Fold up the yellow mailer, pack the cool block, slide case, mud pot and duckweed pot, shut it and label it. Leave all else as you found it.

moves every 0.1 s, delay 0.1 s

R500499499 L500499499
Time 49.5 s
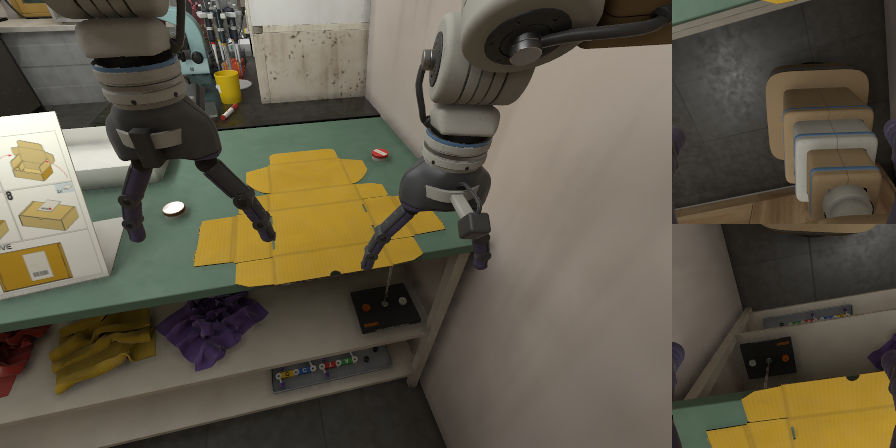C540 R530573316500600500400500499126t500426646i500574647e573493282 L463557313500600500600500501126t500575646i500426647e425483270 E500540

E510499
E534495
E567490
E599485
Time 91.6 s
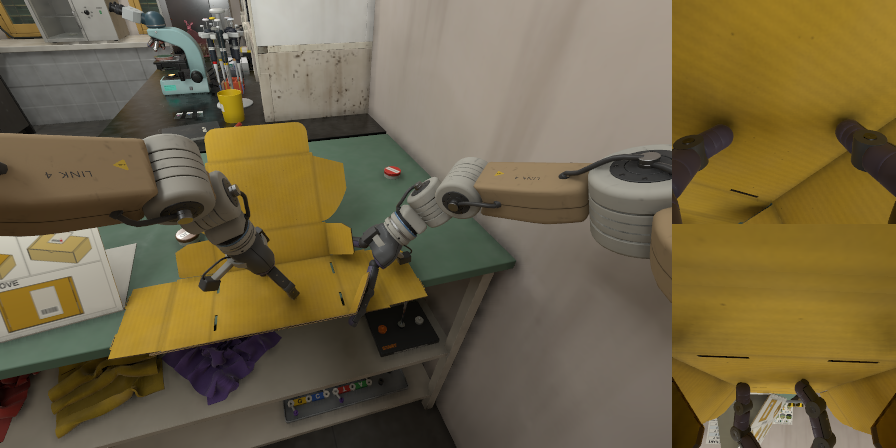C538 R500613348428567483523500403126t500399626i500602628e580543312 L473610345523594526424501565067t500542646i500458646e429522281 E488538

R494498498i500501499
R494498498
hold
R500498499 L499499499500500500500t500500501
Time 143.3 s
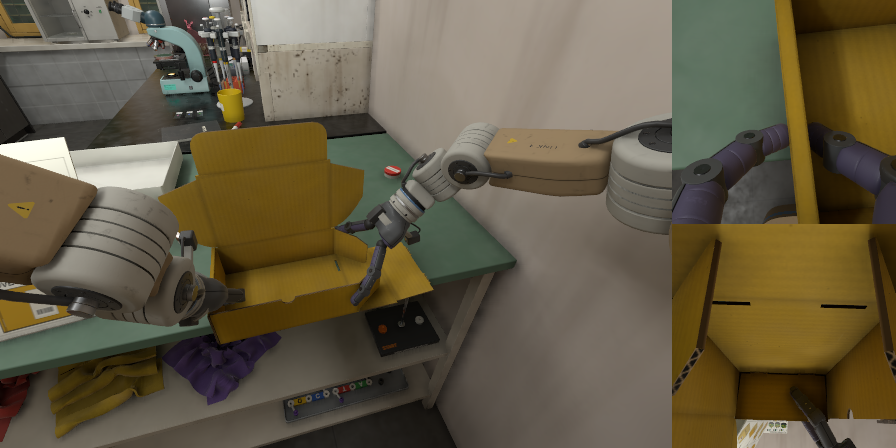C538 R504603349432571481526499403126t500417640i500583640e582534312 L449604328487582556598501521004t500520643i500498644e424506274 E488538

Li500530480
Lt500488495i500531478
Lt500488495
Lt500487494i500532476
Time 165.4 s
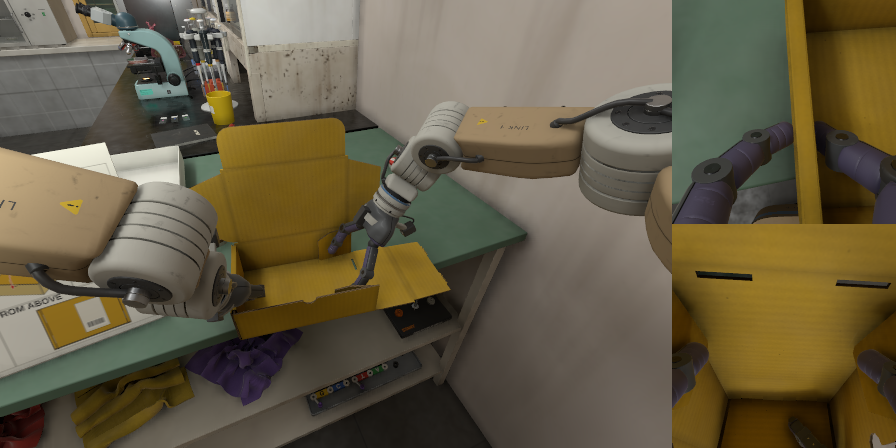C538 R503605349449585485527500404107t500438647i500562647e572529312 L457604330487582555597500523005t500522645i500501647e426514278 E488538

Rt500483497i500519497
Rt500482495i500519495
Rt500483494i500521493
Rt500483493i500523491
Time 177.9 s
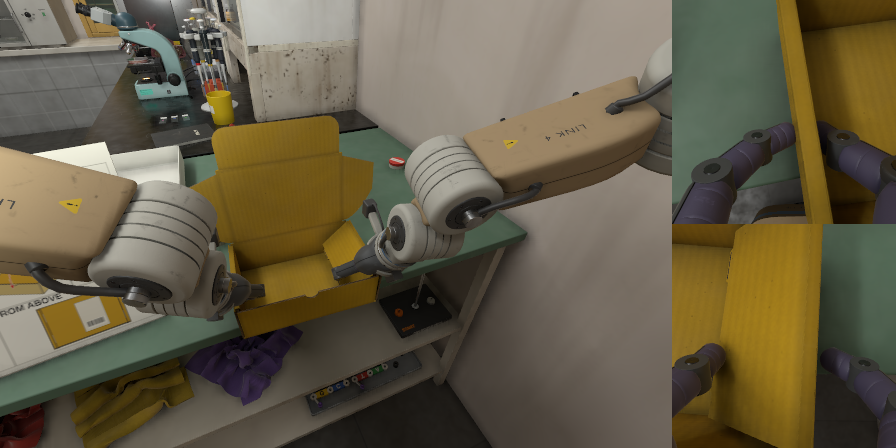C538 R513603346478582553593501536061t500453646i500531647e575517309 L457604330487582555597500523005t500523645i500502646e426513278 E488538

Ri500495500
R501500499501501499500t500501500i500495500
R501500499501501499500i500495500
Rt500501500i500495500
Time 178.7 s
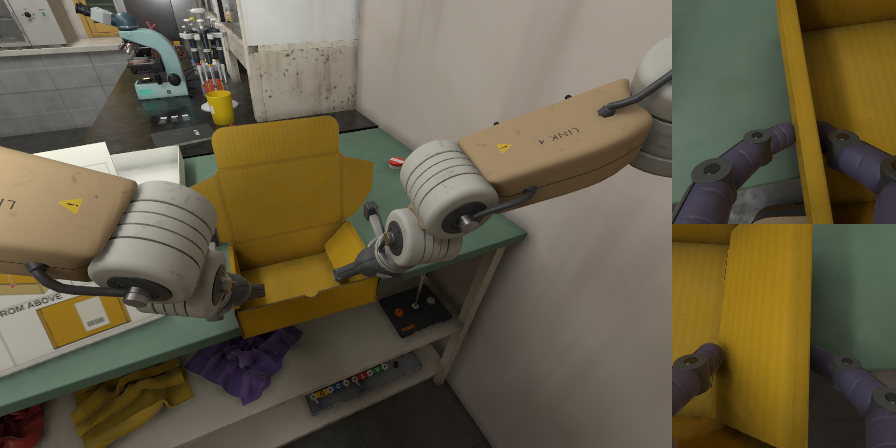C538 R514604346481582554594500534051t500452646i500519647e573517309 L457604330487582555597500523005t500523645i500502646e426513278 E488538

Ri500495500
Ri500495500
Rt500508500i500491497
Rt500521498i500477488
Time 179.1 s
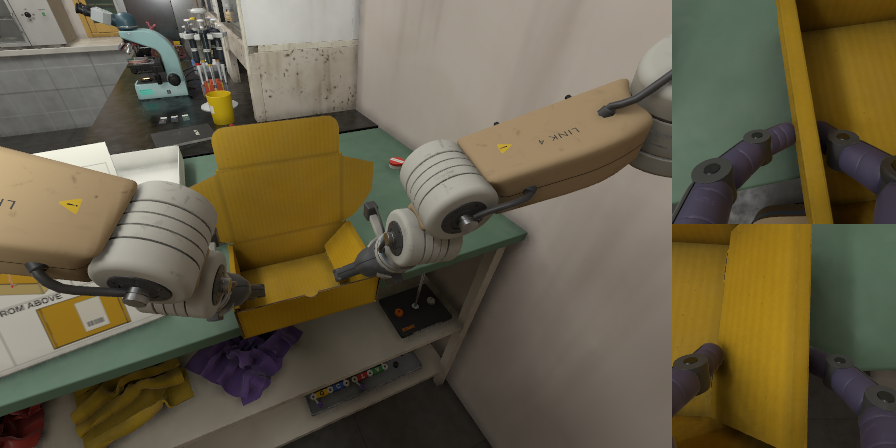C538 R514604347481582554594500534047t500452646i500516647e573517309 L457604330487582555597500523005t500523645i500502646e426513278 E488538

Rt500532494i500464478
Rt500529493i500464476
Rt500524493i500466479 Lt500493498i500514493
Ri500467480 Lt500493498i500517491
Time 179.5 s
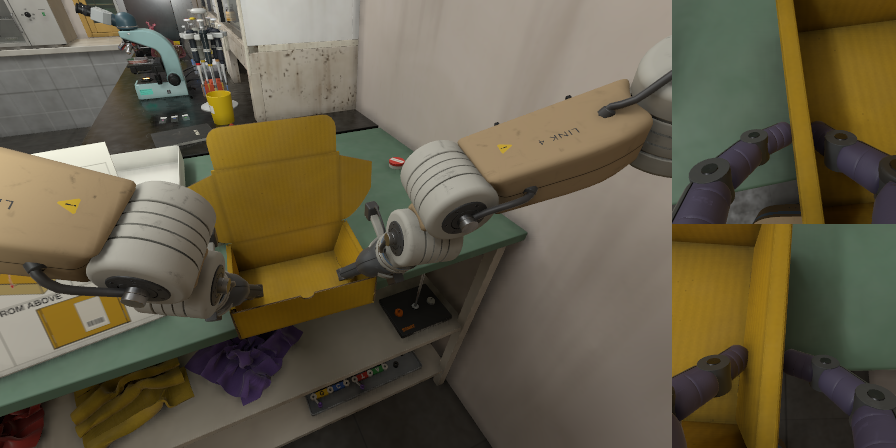C538 R515604347481582554594499534017t500471644i500504642e573517309 L456604330486582555597501523005t500521645i500499647e426513278 E488538

Ri500467481 Lt500491497i500520489
Ri500467479 Lt500490497i500523487
Lt500489496i500525485
Rt500518493i500468478 Lt500489495i500526484
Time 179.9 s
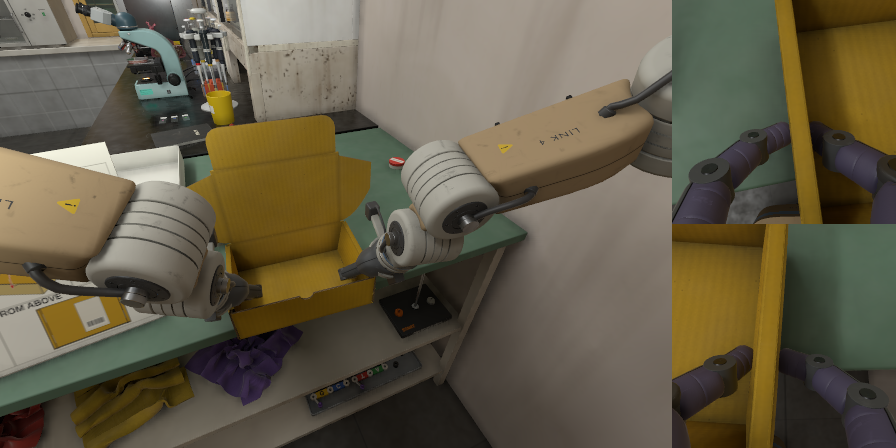C538 R515604347482582554594499533005t500477643i500499642e574517309 L456604330486582555597501523004t500520645i500499647e426513278 E488538

Ri500468478 Li500525485
Rt500517493 Lt500489496
Ri500468477
Rt500518493 Lt500490496
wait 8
Li500526484
hold
hold
Rt500515494i500474483 Lt500495498i500514493
Rt500512496i500477487 Lt500499500i500501500
Rt500510497i500479489 Lt500502500i500498500
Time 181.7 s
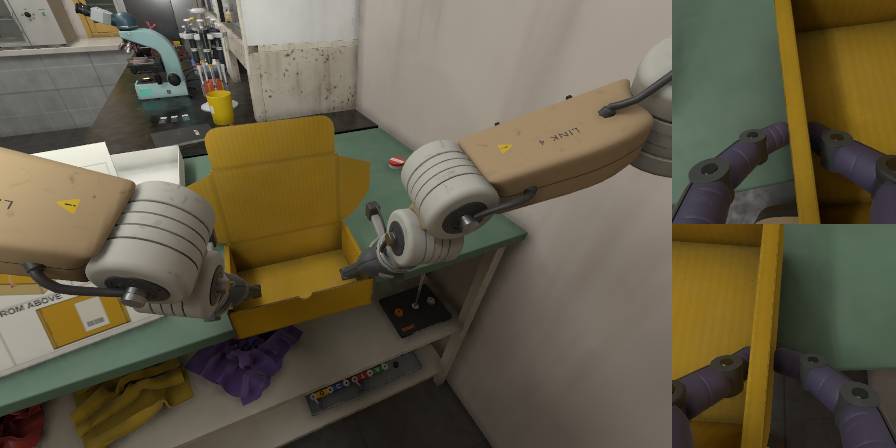C538 R515604347482582554594499533003t500478644i500498643e574517309 L455604330486582555597501523004t500519644i500498647e426513278 E488538

Rt500509497i500481490 Lt500505500i500497499
Rt500509497i500482490 Lt500512501i500487498
Rt500509497i500484491 Lt500511501i500480497
Lt500505501i500480496
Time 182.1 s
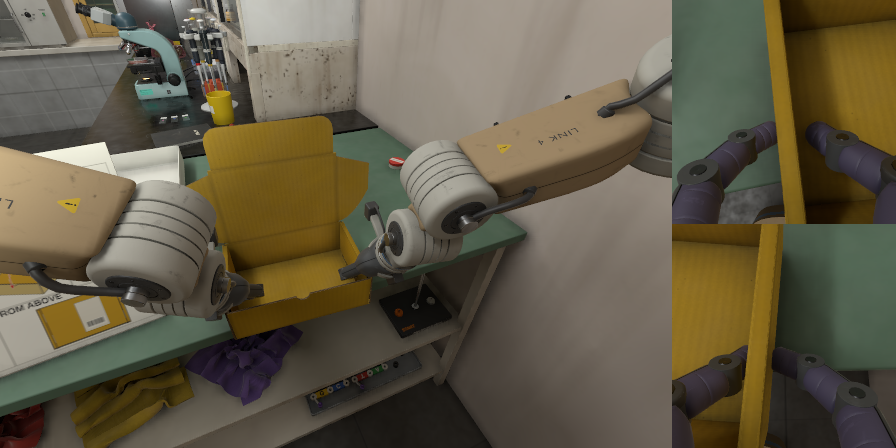C538 R515604347481582554594499534004t500477645i500497644e573517309 L456604330486582555597501523018t500524645i500489648e426513278 E488538

Rt500507497i500489494 Lt500498501i500486498
Rt500502499i500497499 L500496499t500494500i500497500
Rt500501499i500499500 L500490499t500495500i500503501
L499482498
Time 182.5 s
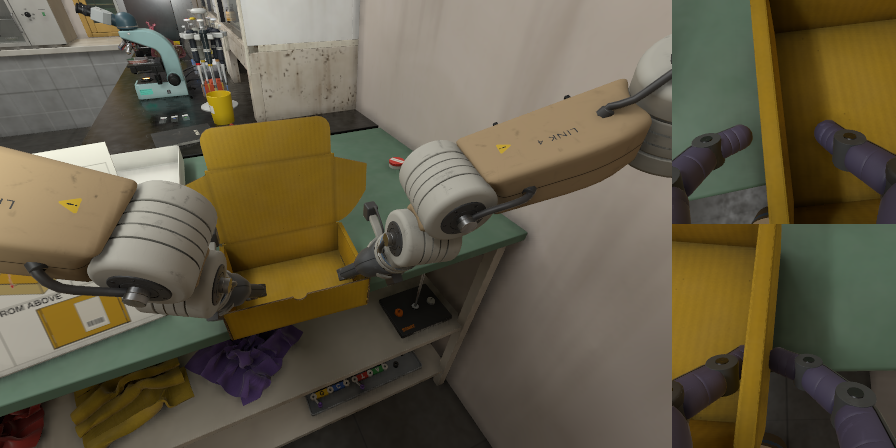C538 R514604346481582554594500534005t500474645i500496644e573517309 L457603330487582556597500523038t500526646i500472645e426512277 E488538

Rt500505499i500496499 L499475498i500503501
L500470499
L500469499
L500476499
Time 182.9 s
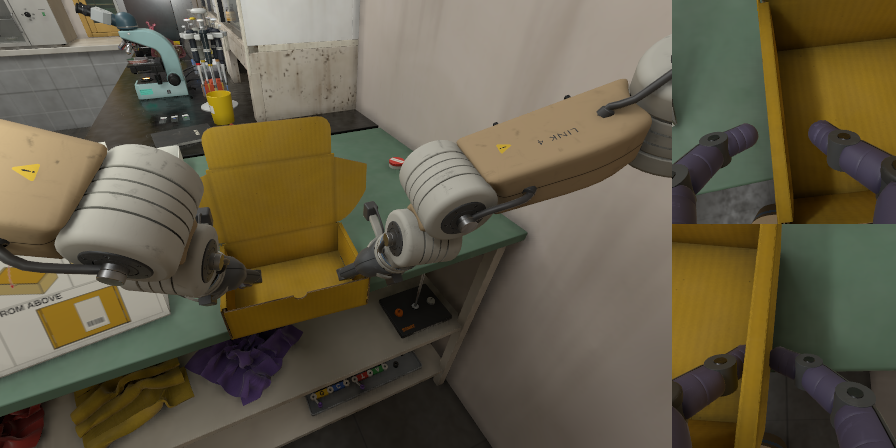C538 R514604347481582554594500534006t500474645i500497645e573517309 L457594330487582556597500523032t500524646i500475646e424507275 E488538

L500488499
hold
hold
hold
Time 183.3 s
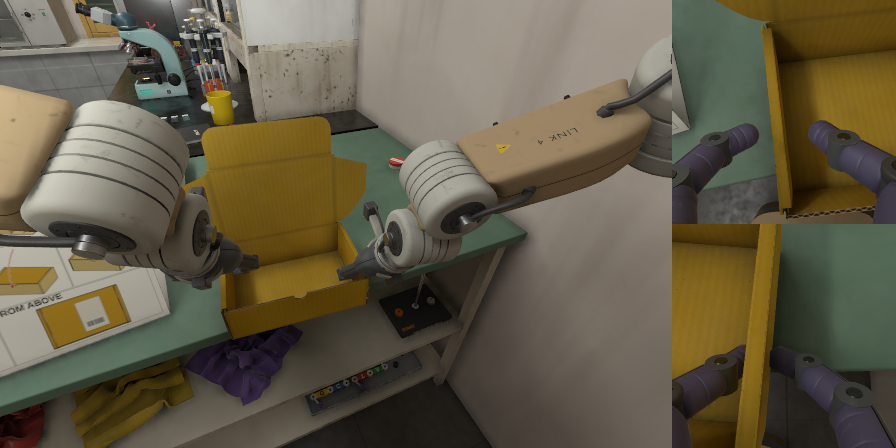C538 R514604347481582554594500534006t500474645i500497645e573517309 L457588330487582555597500523032t500524646i500476647e424504273 E488538

hold
L499499498
hold
L499499499
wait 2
L502497501502490489500t500495500i500506500
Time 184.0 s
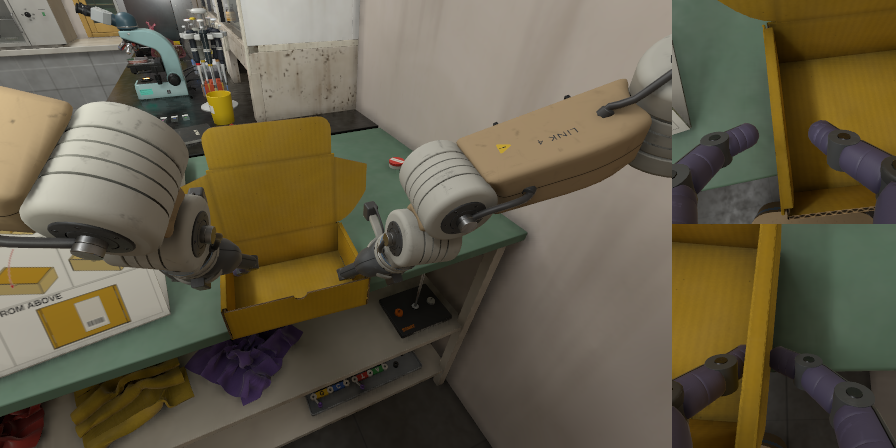C538 R514604347481582554594500534006t500474645i500497645e573517309 L456588330487582555597500523032t500524646i500476647e424504273 E488538

L504495504504480478500t500489500i500512500
L505495505504476473500t500489500i500512500
L505495505504476473500t500498500i500505499
L506495505504477474500t500489496i500518493
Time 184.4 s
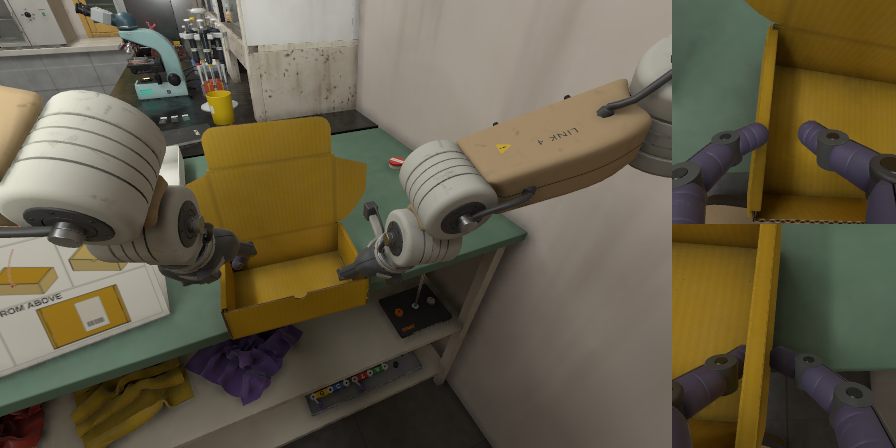C538 R514604347481582554594500534006t500475645i500497645e573517309 L459587332497582557582470548012t500514646i500486647e416507273 E488538

L509495506503476473500t500496499i500507498
L511496507500477473500t500486494i500519491
L513496508498478472500t500502502i500495503
L517496510495479472500t500495498i500508497
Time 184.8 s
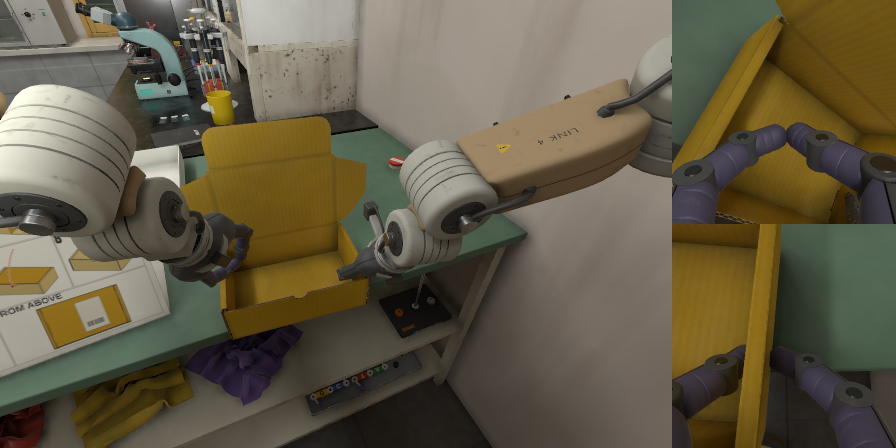C538 R514604347481582554594500534006t500474645i500497645e573517309 L463585335509580560542443570000t500508643i500496643e410513274 E488538

L520497511492481472500t500503502i500494503e497514505
L523498512490481471500t500499500i500502500
L524498511489482472500t500502502i500494503
L524499512488482471500i500496502
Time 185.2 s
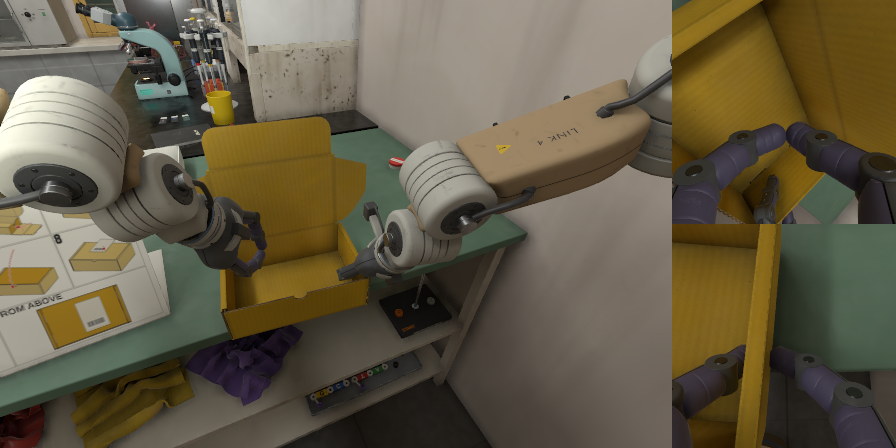C538 R514604347481582554594500534006t500474645i500497645e573517309 L471585340523580555499443582000t500510645i500493645e409518276 E488538

L524498512489483471500
L524499512489482471500
L525499512489482472500
L530500514490483472500
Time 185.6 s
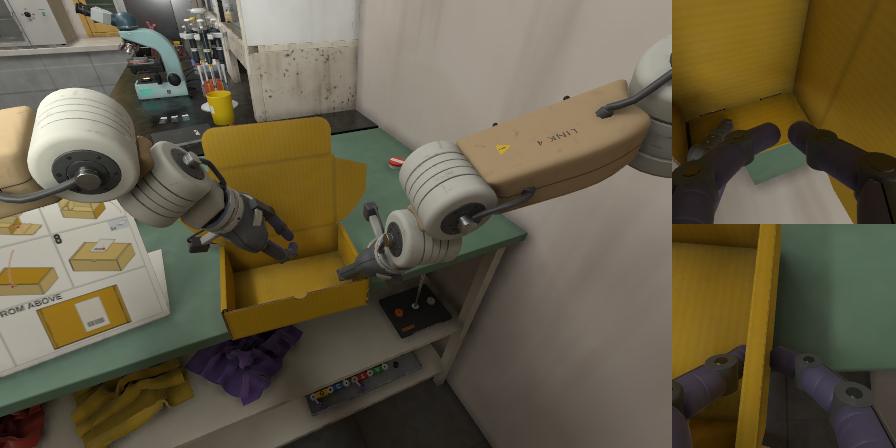C538 R514604346481582554594500534006t500475645i500497645e573517309 L484585347545574550451473583004t500511646i500490647e409531279 E488538

L533502517492485476500
L536505519495491485500
L535508518498496493500
L523510510
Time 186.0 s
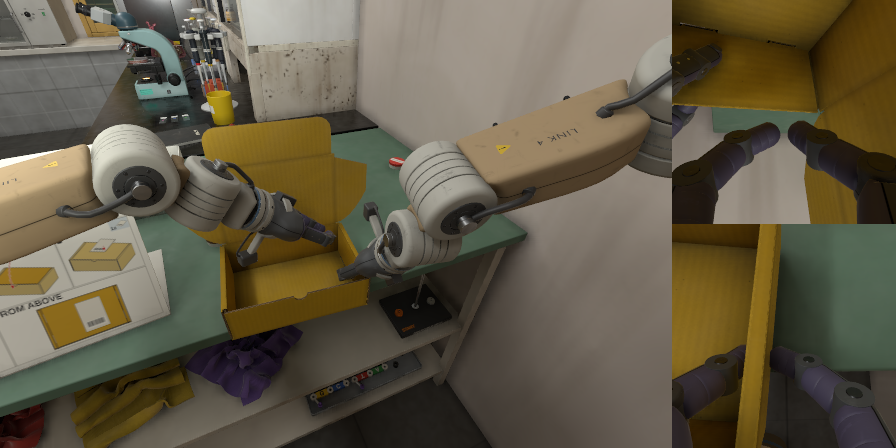C538 R514604346481582554594500534006t500474645i500497645e573517309 L499587355556565551433500574004t500511646i500490647e421540283 E488538

L509510502
L501506499
hold
hold
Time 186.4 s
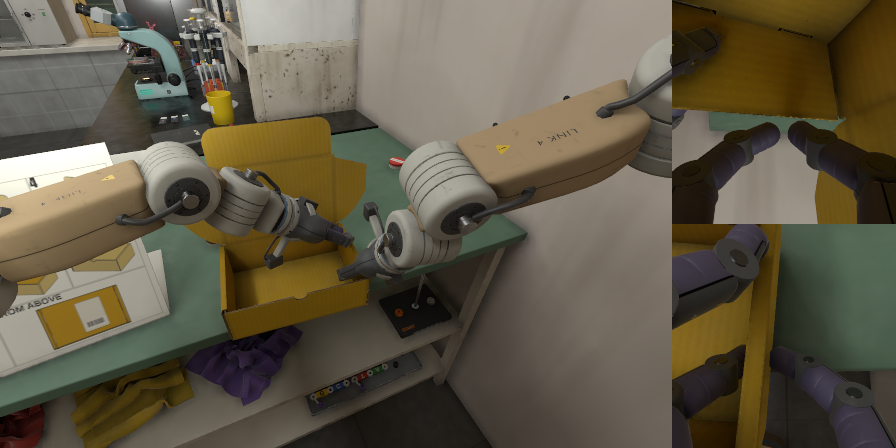C538 R514604346481582554594500534006t500475645i500497645e573517309 L503590357556564552432500574004t500511646i500490647e423542283 E488538

hold
L500503499
L500506499
L499507498
